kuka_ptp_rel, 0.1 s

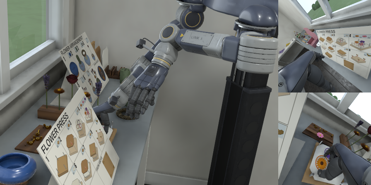R joints 14 36 -74 81 -3 -89 99, 513 -52 43, 9 10 -99, 77 -64 0, 31, tips 15 14 125, 15 78 126, 6 43 73, -10 40 65, -21 40 58. L joints 50 97 -93 120 58 -92 104, 451 212 266, 1 -1 -100, -84 -54 0, 96, tips 15 12 123, 21 -106 124, 4 -106 125, -13 -107 122, -28 -104 102. Torso joints 647. Base. Camera 879 1170 730, -37 -85 -37, -93 36 9

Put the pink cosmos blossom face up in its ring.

R: GRIP(39.0)
R: SET_ring({ring_x 0.0, ring_y 0.0, ring_z 0.9})
R: SET_little({little_x -0.3, little_y 0.0, little_z 0.9})
